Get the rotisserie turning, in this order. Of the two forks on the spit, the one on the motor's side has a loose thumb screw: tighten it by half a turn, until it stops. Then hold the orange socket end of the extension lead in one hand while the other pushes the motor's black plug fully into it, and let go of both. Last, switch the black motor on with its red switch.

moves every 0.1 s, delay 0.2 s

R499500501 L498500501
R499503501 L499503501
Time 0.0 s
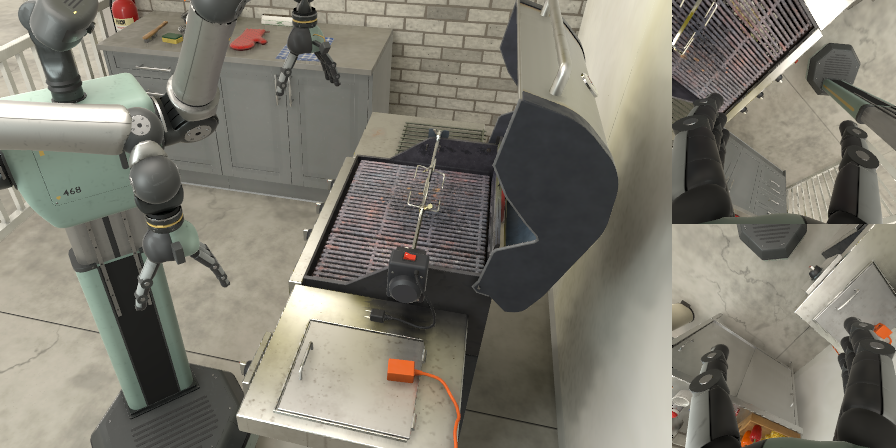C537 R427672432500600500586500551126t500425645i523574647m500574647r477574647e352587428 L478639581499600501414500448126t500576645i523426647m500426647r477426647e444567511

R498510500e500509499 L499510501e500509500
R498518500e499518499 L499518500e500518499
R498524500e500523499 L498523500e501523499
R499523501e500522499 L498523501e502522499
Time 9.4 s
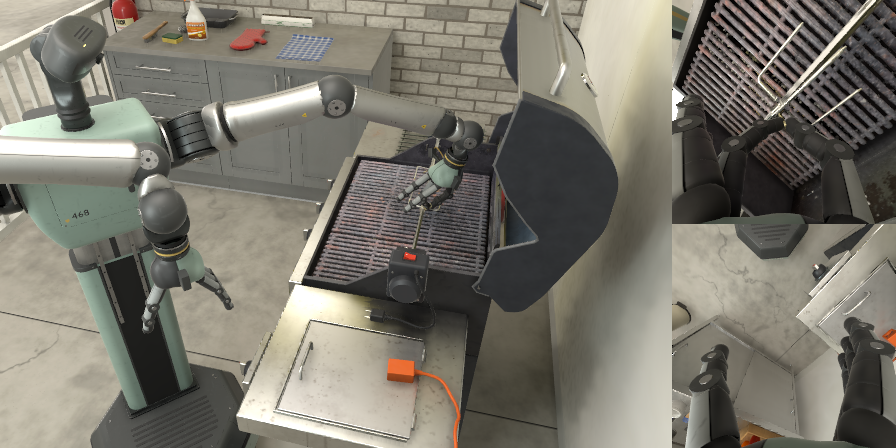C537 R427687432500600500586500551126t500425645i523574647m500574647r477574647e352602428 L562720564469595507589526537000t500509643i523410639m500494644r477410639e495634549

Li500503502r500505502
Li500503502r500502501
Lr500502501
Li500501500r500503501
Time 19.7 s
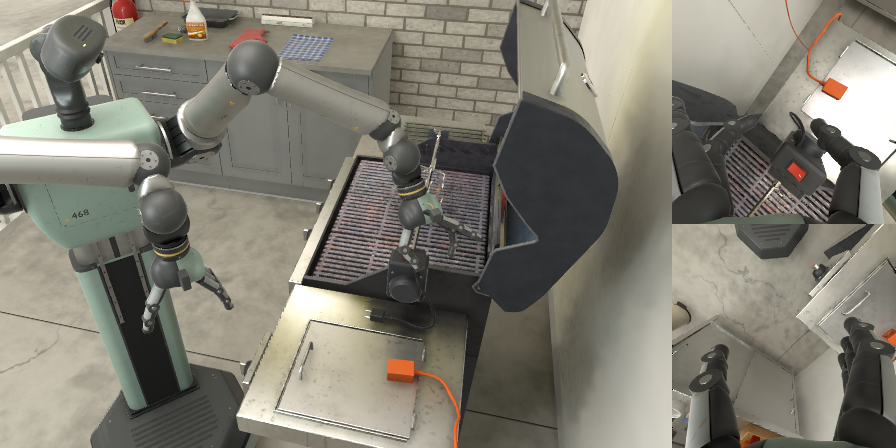C537 R427687432500600500586500551126t500425645i523574647m500574647r477574647e352602428 L551695475535588467408524468062t500540645i523398629m500461646r477400631e458597500

L513518454495499491500e497535463
L515519455495499491500e496542461
L515520456496499491500e495547463
L516521456496499492500e494551466
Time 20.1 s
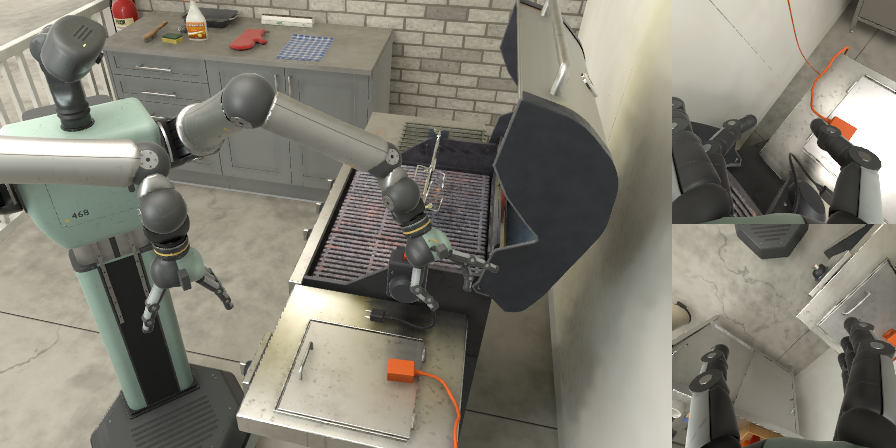C537 R427687432500600500586500551126t500425645i523574647m500574647r477574647e352602428 L557702454547580462413534465062t500540645i523398629m500461646r477400631e457607487

L517522456496499492500e498549475
L517523456496500491500e503543484
L518522459496499491500e505544488
L519522459495499492500e508546493
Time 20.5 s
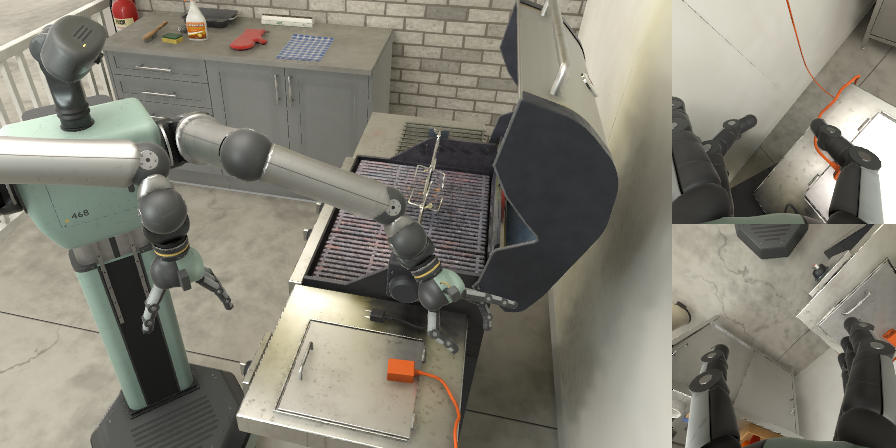C537 R427687432500600500586500551126t500425645i523574647m500574647r477574647e352602428 L565711434556571458418543463062t500540645i523398629m500461646r477400631e455628473

L520523459496499492500e513548499
L520521461496499492500e517549504
L515517469497499493500
L511512479498499495500
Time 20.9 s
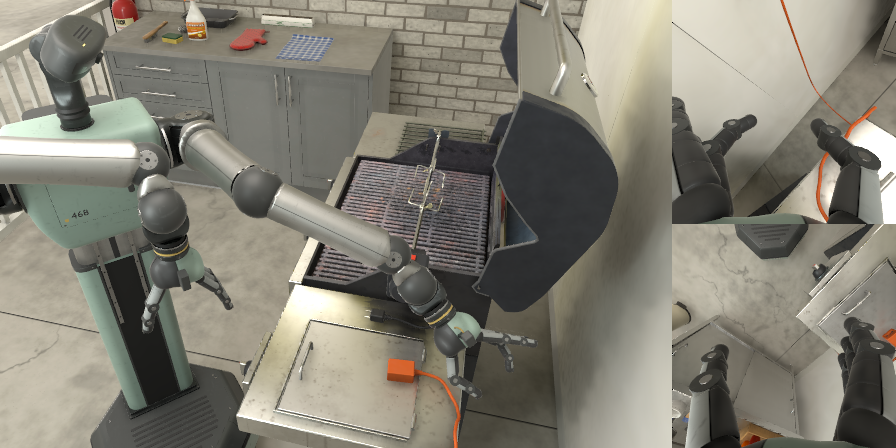C537 R427687432500600500586500551126t500425645i523574647m500574647r477574647e352602428 L574721416564562455423549459062t500540645i523398629m500461646r477400631e459647470

L506504490498500497500
L502500499499500498500
hold
hold
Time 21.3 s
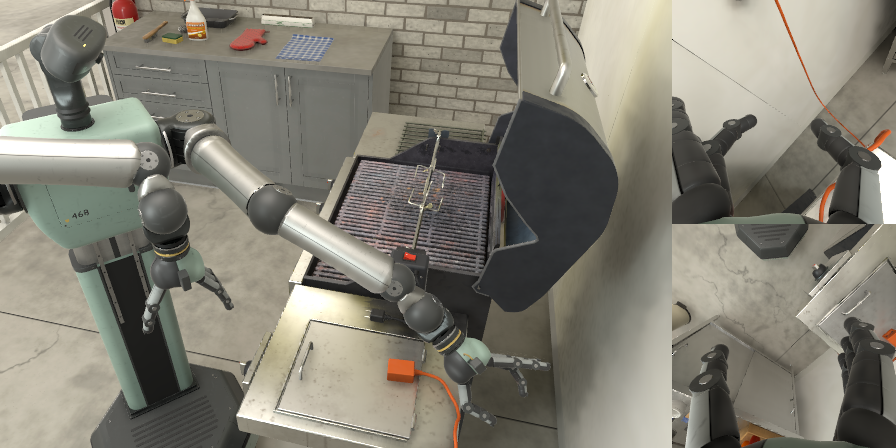C537 R427687432500600500586500551126t500425645i523574647m500574647r477574647e352602428 L578726407567557453426552458062t500540645i523398629m500461646r477400631e465660474

hold
hold
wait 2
L499499501
hold
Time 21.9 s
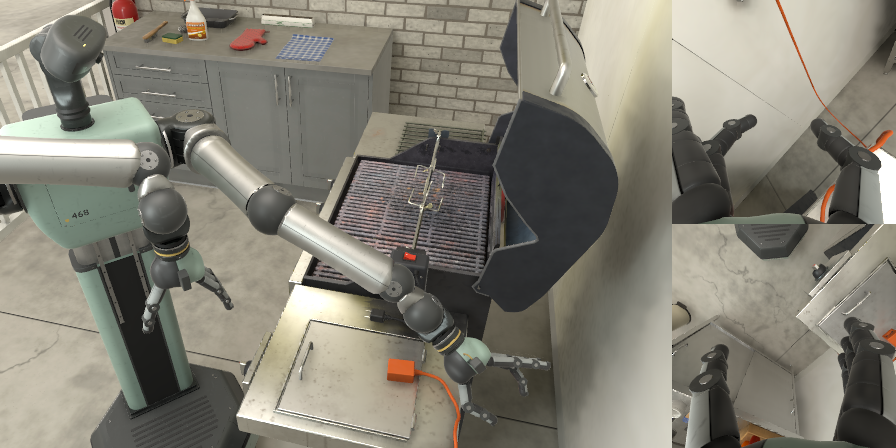C537 R427687432500600500586500551126t500425645i523574647m500574647r477574647e352602428 L578726408568557453427553457062t500540645i523398629m500461646r477400631e464660474

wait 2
L500499502
L503498505500499499500
L507498509499498499500
L510497513499497498500e503507501
L514495516499497497500e501510502
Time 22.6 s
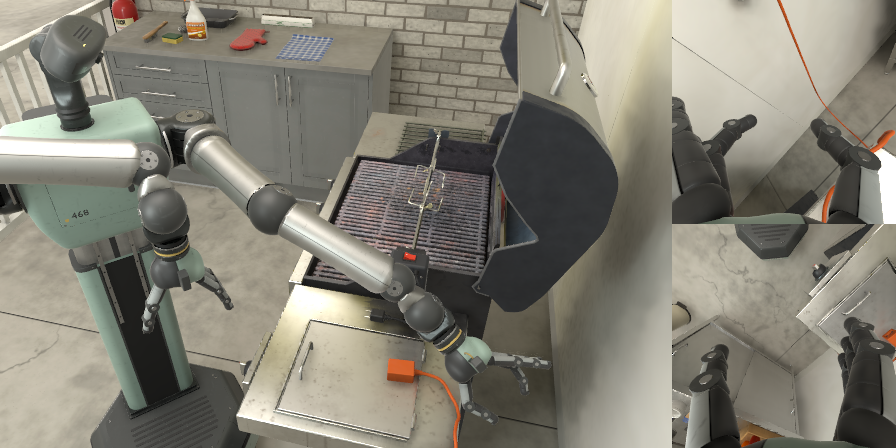C537 R427687432500600500586500551126t500425645i523574647m500574647r477574647e352602428 L579725408568556454427553457062t500540645i523398629m500461646r477400631e465660474

L516493518498496497500e503509503
L519491520498496497500e505508506
L520489522498496496500e504510505
L521487522497496495500e504513505
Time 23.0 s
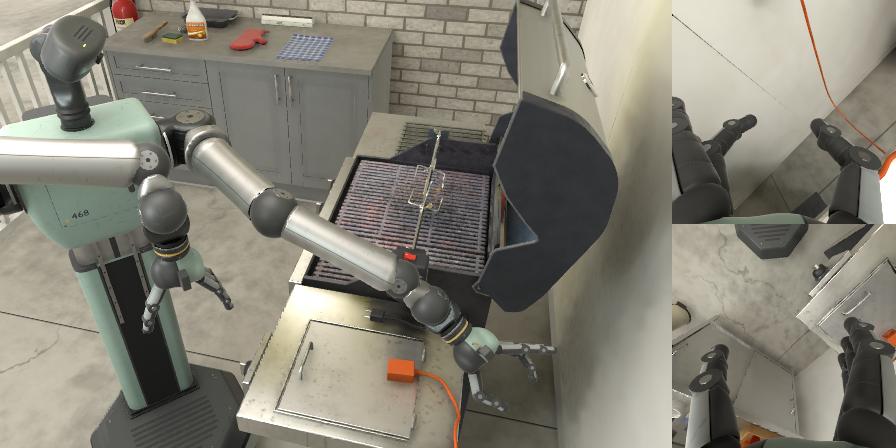C537 R427687432500600500586500551126t500425645i523574647m500574647r477574647e352602428 L585724415572553456431555453062t500540645i523398629m500461646r477400631e466663475

L520485520497496495500e503514506
L518483518497497495500e503515506
L516482515497498495500e503515506
L513482512497499495500e503514505
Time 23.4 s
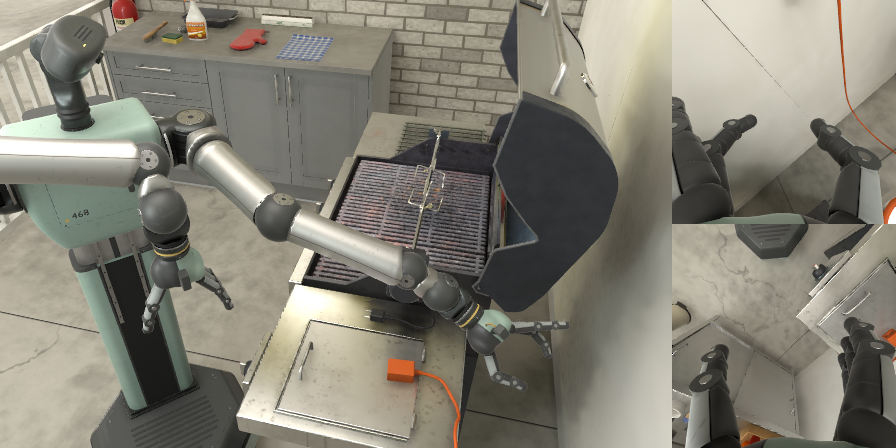C537 R427687432500600500586500551126t500425645i523574647m500574647r477574647e352602428 L595718424578547459437557447062t500540645i523398629m500461646r477400631e467668477

L509482507497500496500e503516506
L505483502497501497500e503518507
L501486497498503498500e502515507
L497489493499503499500e502514506
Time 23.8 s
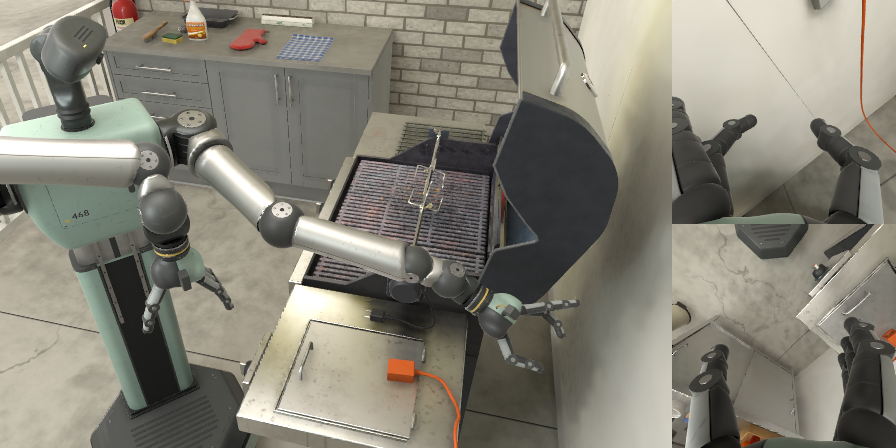C537 R427687432500600500586500551126t500425645i523574647m500574647r477574647e352602428 L601711429581540458442558443062t500540645i523398629m500461646r477400631e468674479

L493492490500503500500e501516507
L488497486500504501500e500517506
L485502484501504502500e500516506
L483506483502504503500e500515506
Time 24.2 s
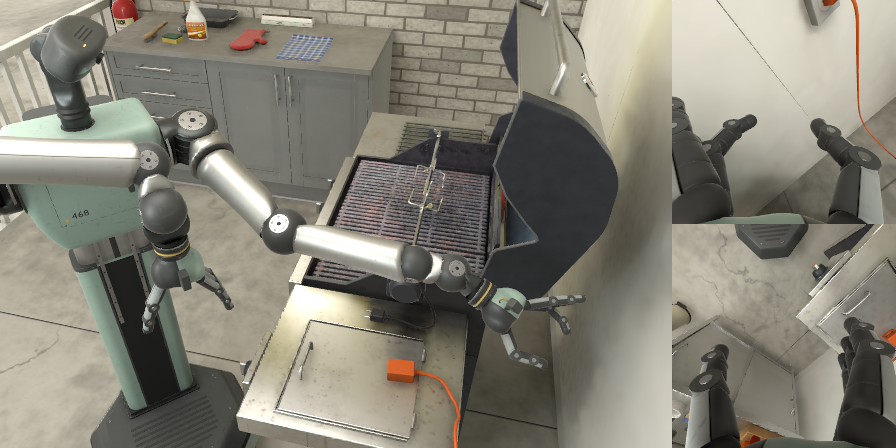C537 R427687432500600500586500551126t500425645i523574647m500574647r477574647e352602428 L600706426580539454440558445062t500540645i523398629m500461646r477400631e469681482

L481510483502503504500e500514506
L480514483502502504500e499513506
L479517484503502504500e499512506
L479518486504502504500e499511505
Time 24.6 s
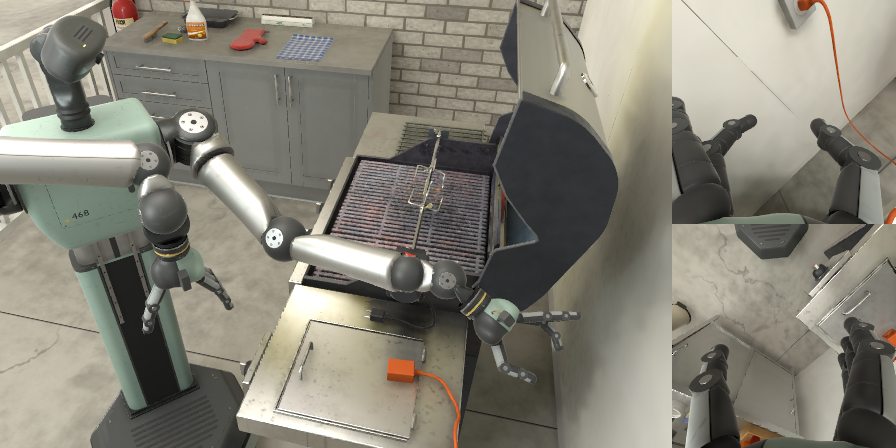C537 R427687432500600500586500551126t500425645i523574647m500574647r477574647e352602428 L594710418575544451434556450062t500540645i523398629m500461646r477400631e468688484

L480518488504502504500e499510504
L481518490503501504500e499509504
L483516492502501503500e499508503
L486514494502501503500e499505503
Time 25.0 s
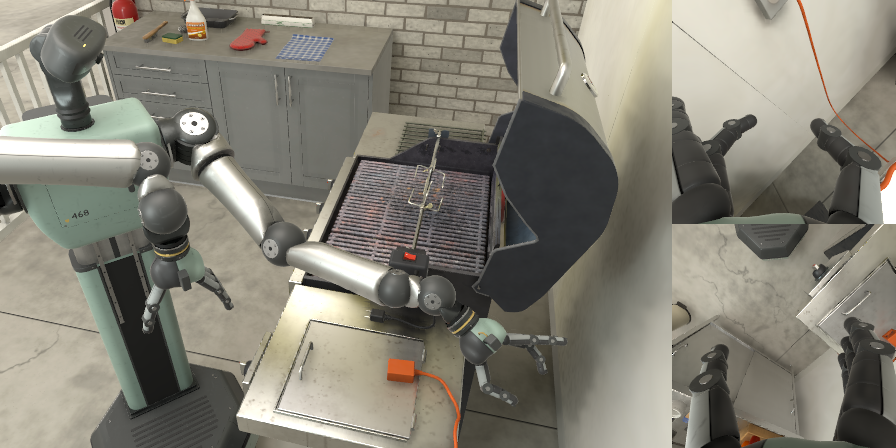C537 R427687432500600500586500551126t500425645i523574647m500574647r477574647e352602428 L585718411571551452430555455062t500540645i523398629m500461646r477400631e467693486

L489511496502500502500e500503502
L492507498502500501500e500502502
L495503499
hold
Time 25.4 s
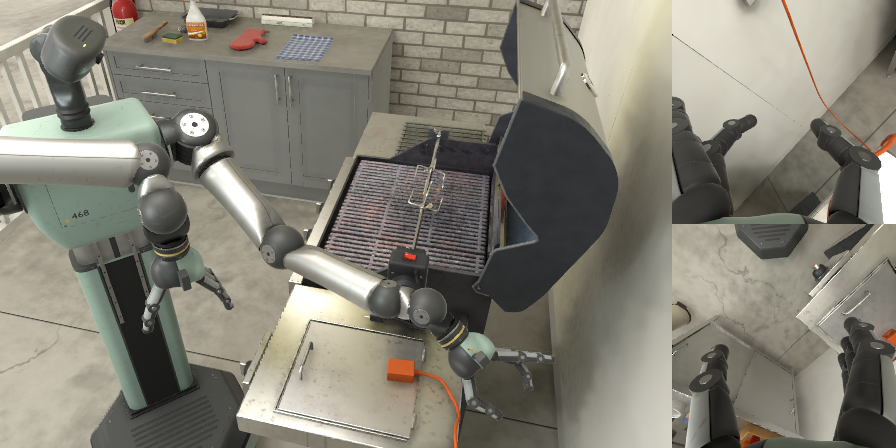C537 R427687432500600500586500551126t500425645i523574647m500574647r477574647e352602428 L579725408568556453427553457062t500540645i523398629m500461646r477400631e466696488

hold
hold
hold
L498499500
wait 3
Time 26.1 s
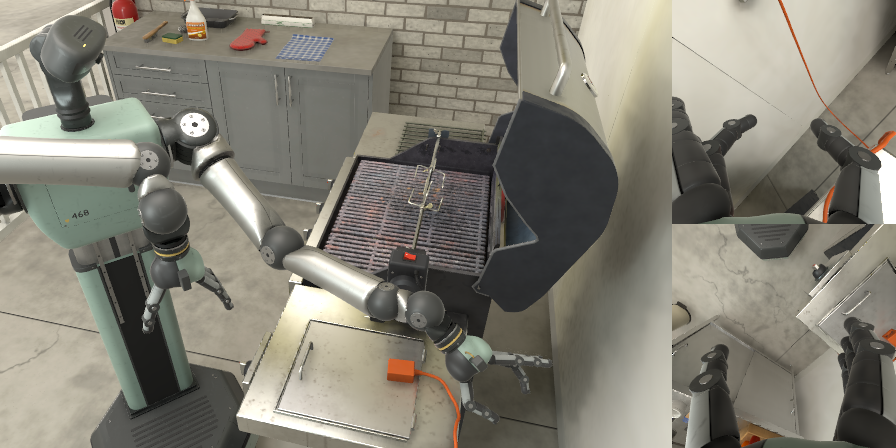C537 R427687432500600500586500551126t500425645i523574647m500574647r477574647e352602428 L578726408568557453427553458062t500540645i523398629m500461646r477400631e466697488

L498498500
L499495498
L499489496499500498500
L500483493498500497500e504496501
L499479489497501496500e506495502
L500473487496501495500e507492502
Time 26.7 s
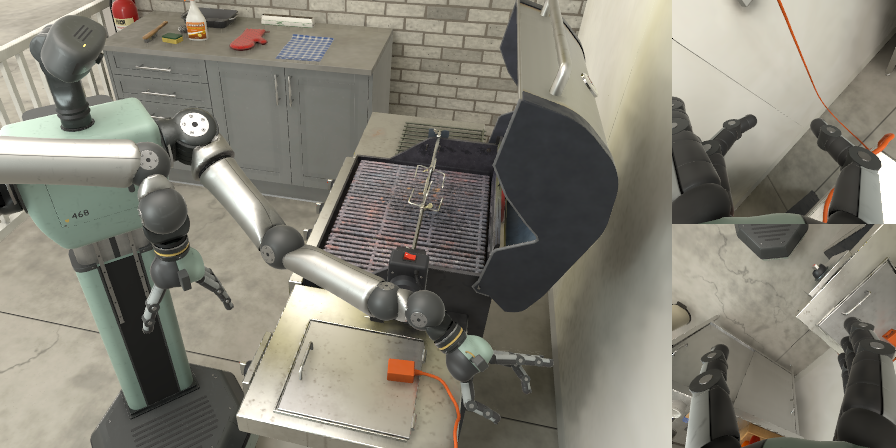C537 R427687432500600500586500551126t500425645i523574647m500574647r477574647e352602428 L579723407569555453427554457062t500540645i523398629m500461646r477400631e466696487

L498469484496501494500e507491501
L496467481496502494500e508489501
L493466479495503494500e508489501
L491466478495503494500e509488502
